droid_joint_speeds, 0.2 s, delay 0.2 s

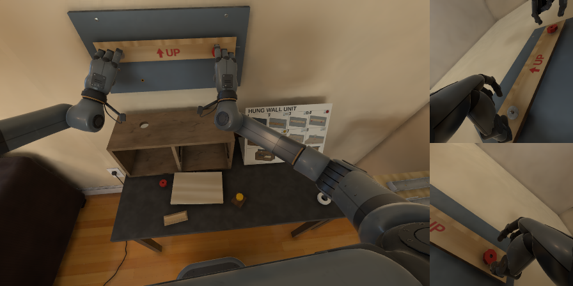R joints 36 33 -44 78 -91 -58 131, 717 -116 517, 100 -5 0, 0 -7 100, 29, tips 17 15 123, 26 77 125, 6 44 75, -13 40 66. L joints 64 66 -85 72 -90 -57 150, 753 228 519, 100 -6 0, 3 50 -87, 25, tips 17 -18 107, 27 -75 109, 6 -44 74, -13 -40 67. Torso joints 702. Base. Head -9 52. Camera 126 -11 810, 61 -9 -79, -15 -99 0

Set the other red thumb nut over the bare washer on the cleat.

[0.00, 0.01, 0.00, 0.01, 0.00, 0.01, -0.01, 0.70, 0.000, 0.000, 0.000, 0.000, 0.000, 0.000, 0.000, 0.000, 0.000, 0.000, 0.000, 0.000, 0.00, -0.01, 0.00, -0.02, 0.00, 0.00, 0.01, 0.74, 0.000, 0.000, 0.000, 0.000, 0.000, 0.000, 0.000, 0.000, 0.000, 0.000, 0.000, 0.000, 0.000, 0.000, 0.000, 0.00, 0.00, 0.00]
